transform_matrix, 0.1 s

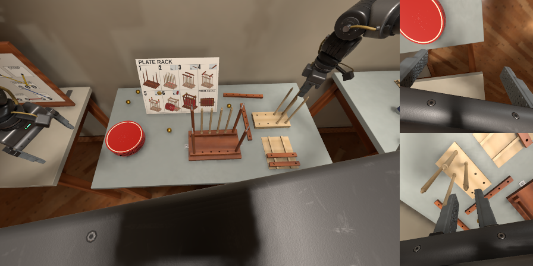R 509 -529 1060, 0 0 -100, -78 62 0, 26. L 402 381 1133, 0 0 -100, -87 50 0, 110. Base. Head -11 61. Camera 114 -12 1572, 47 -9 -88, -18 -98 0
right matrix: -0.623 -0.782 0.003 0.509 -0.782 0.623 0.003 -0.529 -0.004 -0.001 -1.000 1.060; gripper: 0.026
left matrix: -0.499 -0.867 0.003 0.402 -0.867 0.499 0.001 0.381 -0.002 -0.002 -1.000 1.133; gripper: 0.110
base: 0.000 0.000 0.000
head: -0.186 1.069

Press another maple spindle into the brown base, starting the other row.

right matrix: -0.623 -0.782 0.004 0.510 -0.782 0.623 0.002 -0.528 -0.004 -0.002 -1.000 1.055
left matrix: -0.499 -0.867 0.003 0.402 -0.867 0.499 0.001 0.380 -0.002 -0.002 -1.000 1.133
